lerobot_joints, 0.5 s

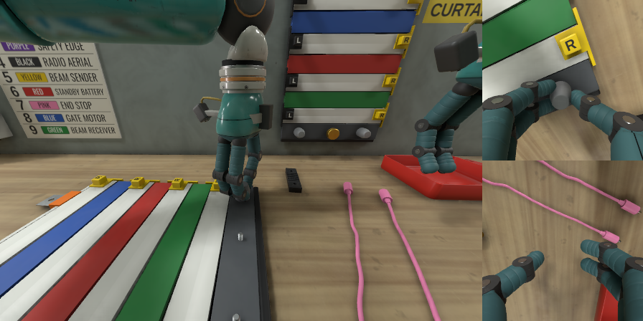R joints 74 80 -55 126 -86 91 -118, 372 -257 965, 0 0 -100, 100 3 0, 40, tips 0 -30 146, 12 28 147, -12 28 147. L joints 89 31 -70 91 -98 91 48, 447 -4 899, 0 -1 -100, 87 -49 0, 14, tips 0 16 145, 12 -15 146, -12 -15 146. Torso joints 470. Base. Head 0 24. Camera 200 0 1056, 91 0 -41, 0 -100 0
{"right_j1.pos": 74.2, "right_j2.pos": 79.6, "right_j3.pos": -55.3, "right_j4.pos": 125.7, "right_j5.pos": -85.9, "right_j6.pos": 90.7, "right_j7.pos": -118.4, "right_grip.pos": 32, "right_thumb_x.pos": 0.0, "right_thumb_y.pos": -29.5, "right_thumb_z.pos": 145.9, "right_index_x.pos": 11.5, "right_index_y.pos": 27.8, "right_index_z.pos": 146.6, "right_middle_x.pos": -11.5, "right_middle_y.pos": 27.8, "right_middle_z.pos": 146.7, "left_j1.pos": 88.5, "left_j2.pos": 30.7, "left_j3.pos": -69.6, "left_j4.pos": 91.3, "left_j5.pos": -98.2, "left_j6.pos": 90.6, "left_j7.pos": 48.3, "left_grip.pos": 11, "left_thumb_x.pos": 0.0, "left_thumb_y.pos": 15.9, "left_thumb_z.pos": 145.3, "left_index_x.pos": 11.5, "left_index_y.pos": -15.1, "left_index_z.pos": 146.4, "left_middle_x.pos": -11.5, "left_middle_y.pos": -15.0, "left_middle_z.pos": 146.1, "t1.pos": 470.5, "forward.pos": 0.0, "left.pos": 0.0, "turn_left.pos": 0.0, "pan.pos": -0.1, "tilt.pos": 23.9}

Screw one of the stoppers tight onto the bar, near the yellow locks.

{"right_j1.pos": 74.3, "right_j2.pos": 79.7, "right_j3.pos": -55.3, "right_j4.pos": 125.7, "right_j5.pos": -85.8, "right_j6.pos": 90.7, "right_j7.pos": -118.5, "right_grip.pos": 32, "right_thumb_x.pos": 0.0, "right_thumb_y.pos": -29.2, "right_thumb_z.pos": 145.9, "right_index_x.pos": 11.5, "right_index_y.pos": 27.9, "right_index_z.pos": 146.6, "right_middle_x.pos": -11.5, "right_middle_y.pos": 28.0, "right_middle_z.pos": 146.6, "left_j1.pos": 90.3, "left_j2.pos": 31.4, "left_j3.pos": -72.3, "left_j4.pos": 91.8, "left_j5.pos": -96.4, "left_j6.pos": 88.2, "left_j7.pos": -14.8, "left_grip.pos": 0, "left_thumb_x.pos": 0.0, "left_thumb_y.pos": 6.2, "left_thumb_z.pos": 141.8, "left_index_x.pos": 11.5, "left_index_y.pos": -7.4, "left_index_z.pos": 143.6, "left_middle_x.pos": -11.5, "left_middle_y.pos": -8.1, "left_middle_z.pos": 143.9, "t1.pos": 470.3, "forward.pos": 0.0, "left.pos": 0.0, "turn_left.pos": 0.0, "pan.pos": -0.3, "tilt.pos": 23.9}
